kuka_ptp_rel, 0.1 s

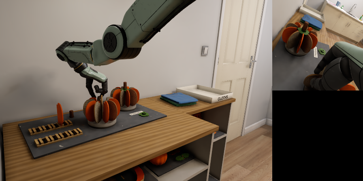R joints -11 46 44 -38 -103 120, 733 -9 128, 13 -8 -99, -34 -94 3, 4, tips 19 40 149, 21 73 150, 8 54 87, -13 48 79. Torso joints 729. Base. Camera -109 386 386, 77 -59 -24, -60 -80 2

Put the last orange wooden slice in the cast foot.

PTP_REL {A1 -0.35, A2 -0.43, A3 2.66, A4 -0.44, A5 -1.26, A6 -1.29}
GRIP(4.5)
SET_middle({middle_x 0.0, middle_y -1.1, middle_z 1.0})
